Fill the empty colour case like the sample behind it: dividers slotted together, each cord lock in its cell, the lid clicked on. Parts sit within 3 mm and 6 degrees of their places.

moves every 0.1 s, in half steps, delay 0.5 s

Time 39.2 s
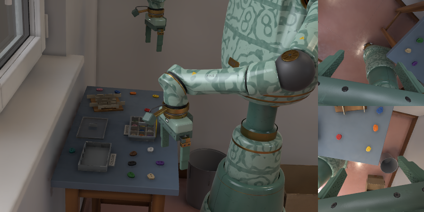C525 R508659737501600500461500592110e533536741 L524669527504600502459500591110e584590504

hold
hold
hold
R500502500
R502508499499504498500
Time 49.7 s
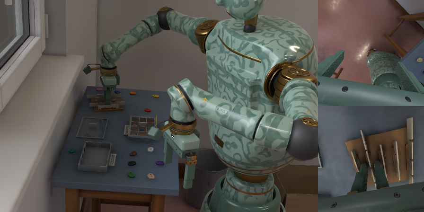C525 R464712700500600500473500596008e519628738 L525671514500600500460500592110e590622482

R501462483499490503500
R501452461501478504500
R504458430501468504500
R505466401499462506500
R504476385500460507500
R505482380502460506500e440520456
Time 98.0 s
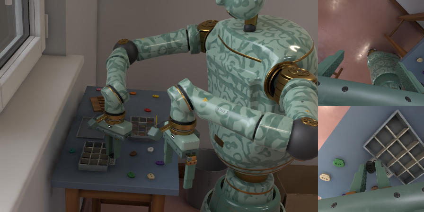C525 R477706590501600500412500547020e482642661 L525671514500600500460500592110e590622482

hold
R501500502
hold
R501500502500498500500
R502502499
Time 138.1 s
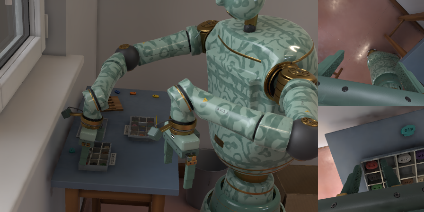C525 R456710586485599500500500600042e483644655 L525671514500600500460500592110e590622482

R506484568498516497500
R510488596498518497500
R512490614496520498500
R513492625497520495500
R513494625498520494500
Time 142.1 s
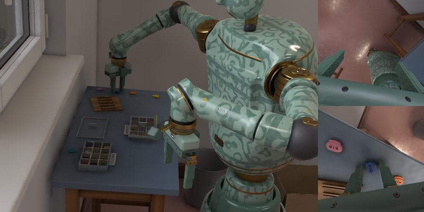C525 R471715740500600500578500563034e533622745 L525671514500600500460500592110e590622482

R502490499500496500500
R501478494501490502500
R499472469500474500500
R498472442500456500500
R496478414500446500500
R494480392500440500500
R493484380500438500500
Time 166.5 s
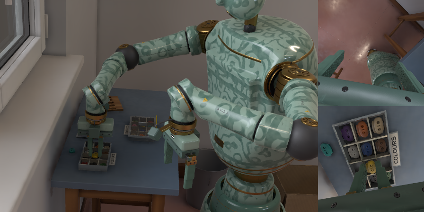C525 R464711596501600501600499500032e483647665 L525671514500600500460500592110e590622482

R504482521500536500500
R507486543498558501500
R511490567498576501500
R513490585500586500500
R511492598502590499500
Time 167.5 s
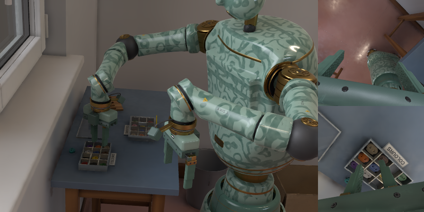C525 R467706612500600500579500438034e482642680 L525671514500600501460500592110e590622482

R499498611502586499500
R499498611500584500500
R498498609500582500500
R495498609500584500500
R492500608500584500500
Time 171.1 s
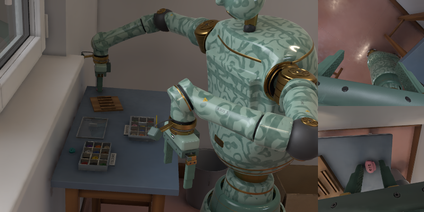C525 R451715742500600500484500599034e517629737 L525671514500600500460500592110e590622482

R505478489500492500500
R515472464500484500500
R527472435500476500500
R533476404500468500500
R539482384499466498500
R539486374499466498500
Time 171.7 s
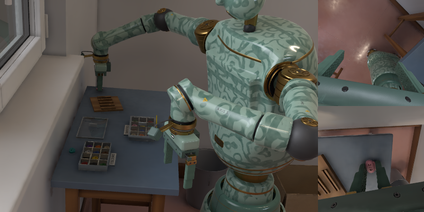C525 R452714742500600500482500598020e517629737 L525671514500600500460500592110e590622482

R537488370499468498500
R534490370499468498500
R531494369499468498500
R527496370499468498500
R525496366500468500500
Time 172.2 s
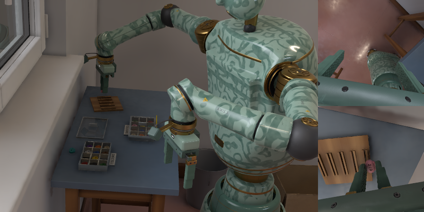C525 R459708719500600501458499591020e523625741 L525671514500600500460500592110e590622482

R523496368498468501500e437526451
R520496367497468499500e429522439
R517496369499468498500
R515498366500468500500
R512498368500470500500
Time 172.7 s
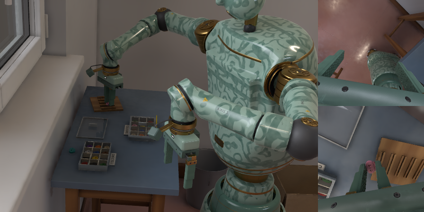C525 R468706681500600501431499572020e513630734 L525671514500600500460500592110e590622482

R509500367500468500500
R506502367498468501500
R503502366498466501500
R500504369498466501500
R497506371498466501500
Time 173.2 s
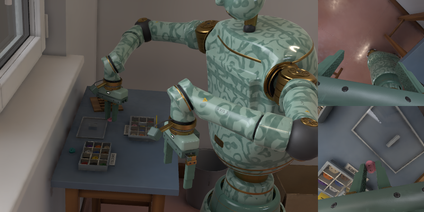C525 R472705649500600501414500551020e497636719 L525671514500600500460500592110e590622482

R492508390498466501500
R491510410498470501500
R494514444498478501500
R497516473498486501500
R497512492498492501500
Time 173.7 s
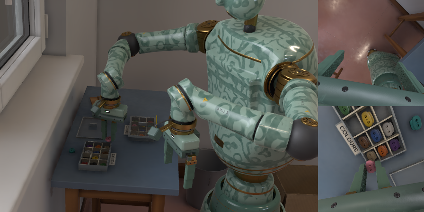C525 R473706613500600501402500522020e483642687 L525671514500600500460500592110e590622482

hold
hold
R499498503
hold
hold
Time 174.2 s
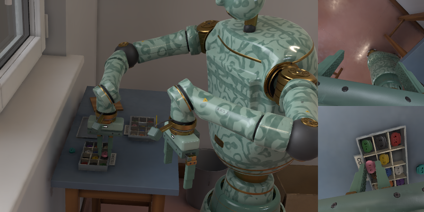C525 R472710596500600500400500501020e482646667 L525671514500600500460500592110e590622482

R499498498499500498500
R499500496
hold
hold
hold
R500500500500500500514
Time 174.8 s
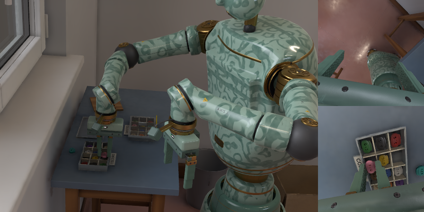C525 R472710596500600500400500500020e483646667 L525671514500600500460500592110e590622482

hold
hold
R501498502
R501496502500500500508
R501488502500504500500
R502480503499512503500
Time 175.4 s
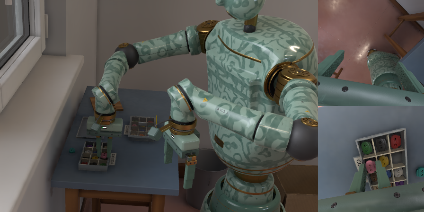C525 R472710595500600500400500500034e483646667 L525671514500600500460500592110e590622482

R503476508499534510500
R501476516497558517500
R485480524493578522500
R469488530489588524500
R448496534485592524500
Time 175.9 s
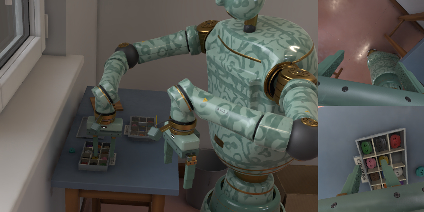C525 R472709595501600500400501501042e482646667 L525671514500600500460500592110e590622482

R433502532479590523500
R418508532475584524500
R412514529475578524500
R418520525475568521500
R434522517479552516500
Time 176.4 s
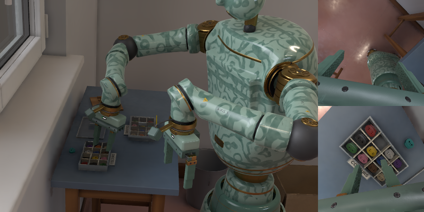C525 R468704600484599499417487555042e481640672 L525671514500600500460500592110e590622482

R459524510485534510500
R483522504490518507500
R497514502
hold
hold
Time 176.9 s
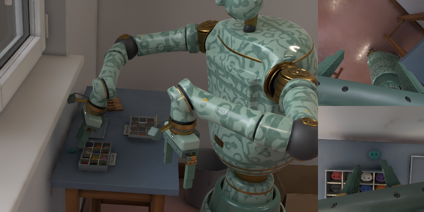C525 R447707608463593499481493598042e482642678 L525671514500600500460500592110e590622482

hold
hold
R499506498500494500500
R497512499500490500500
R498514501500492500500
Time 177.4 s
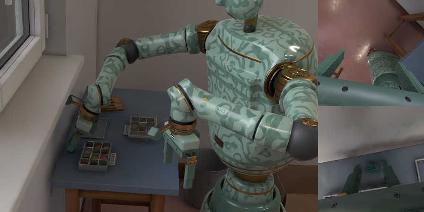C525 R442712609458591499498500600042e483645678 L525671514500600500460500592110e590622482

R500510500
R500506500
R500502500500500500460
R500500500500500500460
R502498499500500500472
hold
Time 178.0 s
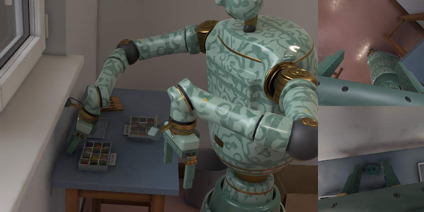C525 R441714609458591497493500600042e483647679 L525671514500600500460500592110e590622482

hold
R501488502500498500500
R504474502502492499500
R519462504504478495500
R539458508506460491500
R559460514507444488500
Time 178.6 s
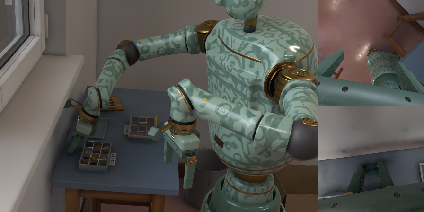C525 R441715609458591497492500600028e483647679 L525671514500600500460500592110e590622482

R578468516506432487500
R589478518502428489500
R593488518502426492500
R596498518499424496500
R598506517495424496500e526500557
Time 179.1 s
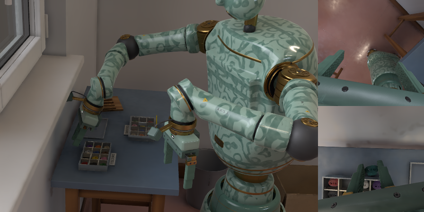C525 R447707610463593491471498596028e483643683 L525671514500600500460500592110e590622482

R594516520492424498500e528504553
R589526518489426502500
R572534515488436503500
R553538511489450505500
R529534505492468503500
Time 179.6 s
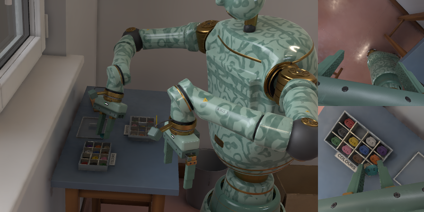C525 R470703615482595473417500556028e487641700 L525671514500600501460499592110e590622482

R511528502497484502500
R503518501498494501500
R501510502
R500504500
R500502500500500500515
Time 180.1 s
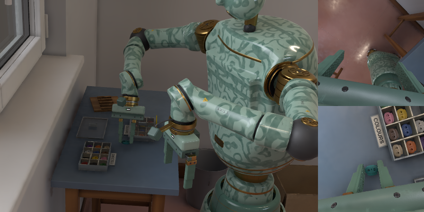C525 R489711619500591458400500501028e495645712 L525671514500600500460500592110e590622482

hold
hold
hold
hold
R500494500504500499500
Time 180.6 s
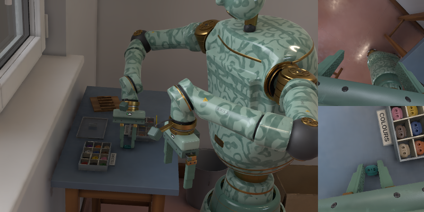C525 R490714619501591458400500498028e495646712 L525671514500600500460500592110e590622482

R501488502510500501500
R501488502523500502500
R502490503534500501500
R501494504546500501500
R500496507552500499500
R499496506550500500500
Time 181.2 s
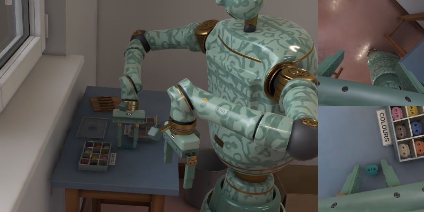C525 R490714619501592460400500498043e495646712 L525671514500600500460500592110e590622482

R501496504542500501500
R502498503530500502500
R501500502520500501500
hold
hold
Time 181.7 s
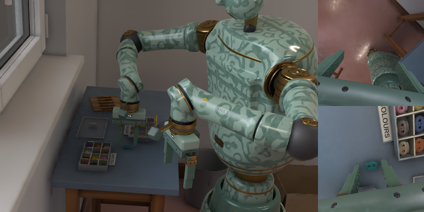C525 R490712620500600500400500498043e484641691 L525671514500600500460500592110e590622482

R501498502
hold
R500500500500502500500
R501508502500506500500
R502514503502508499500
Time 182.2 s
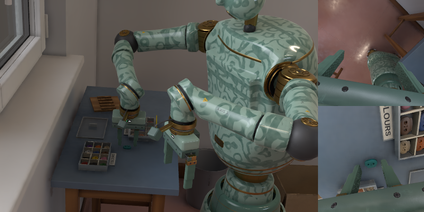C525 R490712621499599516400500498043e482638682 L525671514500600500460500592110e590622482

R501514502500506500500
R500510500
R501506502
R501502502500500500460
R500500500500500500460
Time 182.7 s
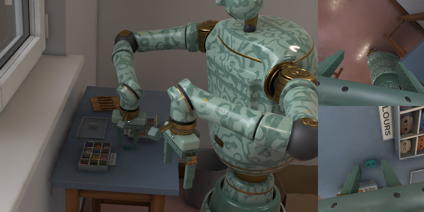C525 R490713621500599516400500501043e482639682 L525671514500600500460500592110e590622482

R500498500500500500469
hold
hold
R502488499499496498500
R502476496499488498500
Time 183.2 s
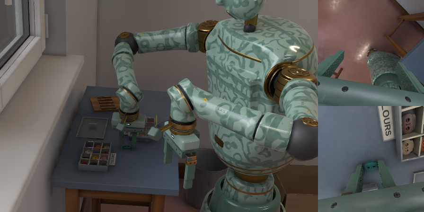C525 R490715621500599516400500502028e482640682 L525671514500600500460500592110e590622482

R500466486497466499500
R496462472496442498500
R482468454496420498500
R463476443494408499500
R442484440496406501500
R427492443498408504500
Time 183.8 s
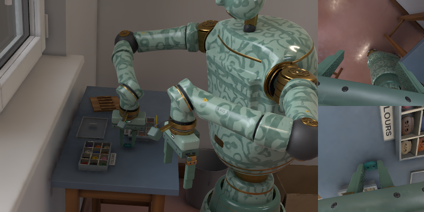C525 R490712620500599515400501495027e482639682 L525671514500600500460500592110e590622482

R414500446499412506500
R408504451500416507500
R413508462500428507500
R426512472502440506500
R451516484502458506500
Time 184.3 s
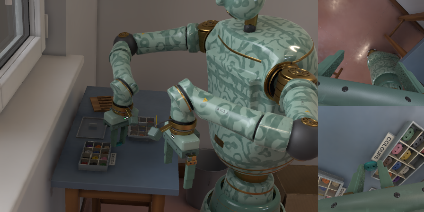C525 R480705607493599508433501426027e481639675 L525671514500600500460500592110e590622482

R477518494501476504500
R492510498499490503500
hold
hold
R504504502497500499500
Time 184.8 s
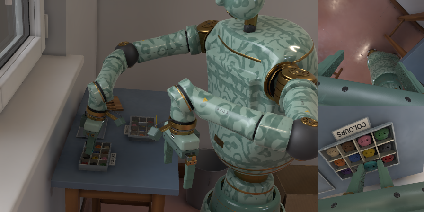C525 R459707596486599502493501400027e482645666 L525671514500600500460500592110e590622482

R504506502497498499500
hold
R501500502499500498515
hold
R501500502500500500500
hold
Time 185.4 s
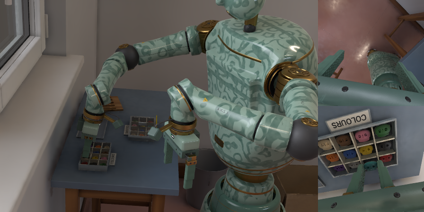C525 R457710595485599500500500400027e483647666 L525671514500600500460500592110e590622482

R502498499
R502492499
R500486500
hold
hold
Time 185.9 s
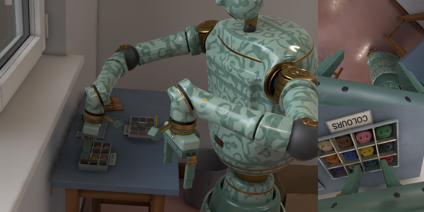C525 R457710596485599499501499400042e483647666 L525671514500600500460500592110e590622482

hold
R504494502498510501482
R509488506497522499500
R522484515494538499500
R536482526492556498500
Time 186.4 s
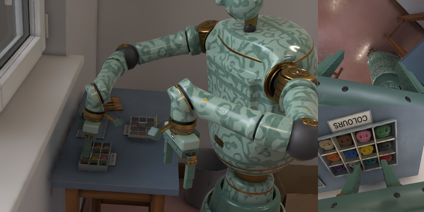C525 R457709595485599499501499400042e483647666 L525671514500600500460500592110e590622482

R546484541488574500500
R554486553487588499500
R552488561486594497500
R544490567484598498500
R533492569484598498500
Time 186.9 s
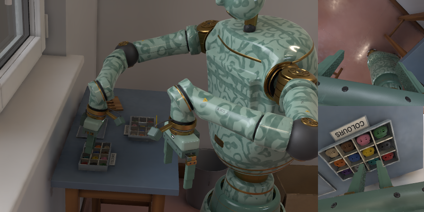C525 R460706598485599499480496402024e482645668 L525671514500600500460500592110e590622482

R523494571486600497500
R511496572486598497500
R499498572484598498500
R488500573484598498500
R478502572484598498500
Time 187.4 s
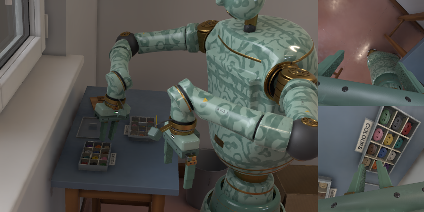C525 R473703613484599499414485451024e482641684 L525671514500600501460499592110e590622482

R467502570486598500500
R456504567486598500500
R448506563486594500500
R445508558486590500500
R449510546487578499500
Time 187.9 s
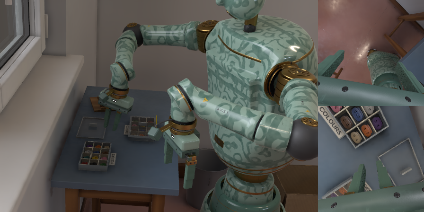C525 R473702632484599499409486540024e487637702 L525671514500600500460500592110e590622482

R459512532490564499500
R476514518494542502500
R490514507498522501500
R498508501
R502502499500502500500
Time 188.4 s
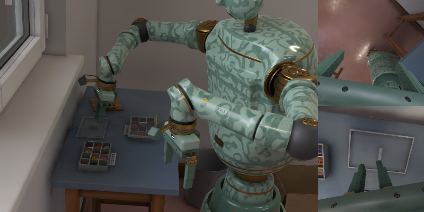C525 R460704649485599500474496596024e494635714 L525671514500600500460500592110e590622482

hold
hold
R501506504
R500514507498498501500
R501518504e501500502
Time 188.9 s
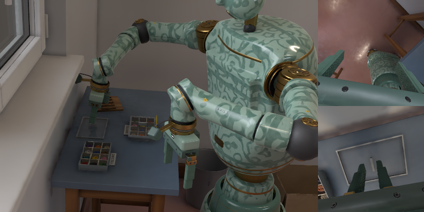C525 R455708652485599501502500600024e495636715 L525671514500600500460500592110e590622482

R501518502
R500516500
R501514502
R502508499
R502504499500500500476
hold
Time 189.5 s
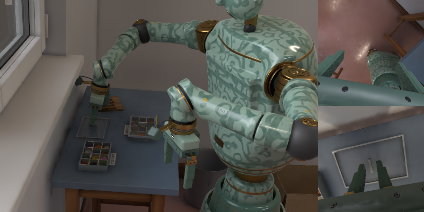C525 R455711653484599500501500600024e495637716 L525671514500600500460500592110e590622482

hold
hold
R501498502
R501490502
R502478496
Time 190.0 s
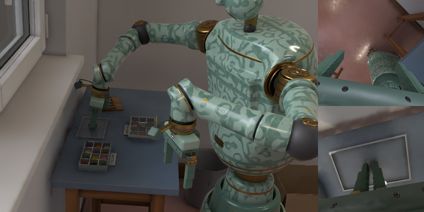C525 R455713653484599500501500600005e495638715 L525671514500600500460500592110e590622482

R505466475
R509458448
R514462419
R519472397
R521482386
R523488382
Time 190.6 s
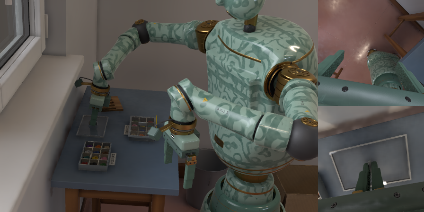C525 R455711652484599500501500600005e495637715 L525671514500600500460500592110e590622482

R523494382
R521500386500498500500
R517506402
R514510426
R509516456
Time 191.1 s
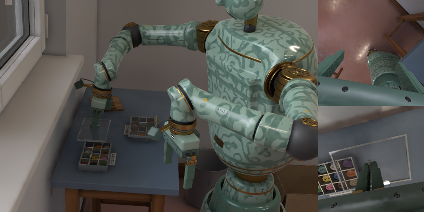C525 R460703627484599500501500600005e486636699 L525671514500600500460500592110e590622482

R504518481
hold
R502502499
hold
hold
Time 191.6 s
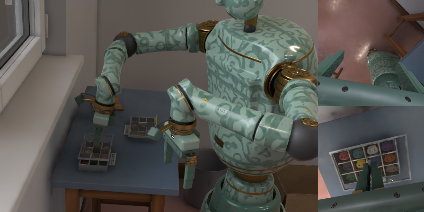C525 R464705601485599501500499600005e481638674 L525671514500600500460500592110e590622482

hold
R498498501
R497500502
R497502502
R498504501
R500506500499500503500
R502506499
R503506501500500500500
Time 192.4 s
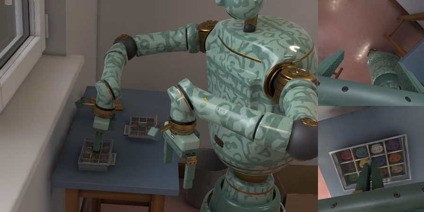C525 R464707600484599500500500600005e481640671 L525671514500600500460500592110e590622482

R501506502
R501506502
R500506500
R500508500
R501510502
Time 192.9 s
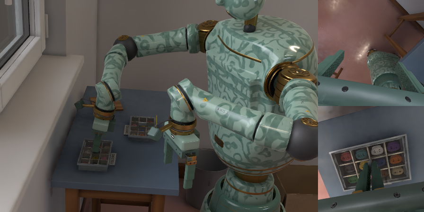C525 R464708600483599500500500600005e481641671 L525671514500600500460500592110e590622482

R501514502
R501516502 L500500500
R501516502
R501518502
R501522502
